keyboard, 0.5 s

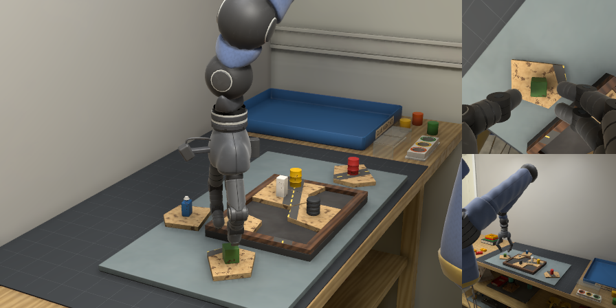R -6 567 1201, 0 100 1, -19 -1 98, 43, tips 0 -33 176, 15 32 178, -15 32 178. Camera 661, 0 34 94, 100 1 0

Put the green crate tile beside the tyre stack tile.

> d1 f25 k1 x10 thumb 0 4 0 index 0 -6 0 middle 0 -6 0
